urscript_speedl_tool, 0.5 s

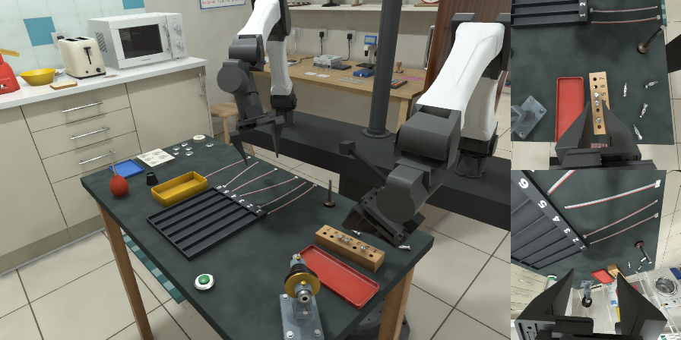R -6 376 761, 21 86 -47, 97 -14 18, 75. L 164 425 553, -32 90 29, 69 2 72, 21. Camera 1311, -3 47 88, 100 5 0

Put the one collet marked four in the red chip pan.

speedl(in_tool([0.005, 0.000, -0.002, 0.00, 0.01, 0.02]), a=5) # right
rq_move(0) # right
speedl(in_tool([-0.006, 0.002, 0.012, 0.00, 0.00, 0.00]), a=5) # left
rq_move(186) # left
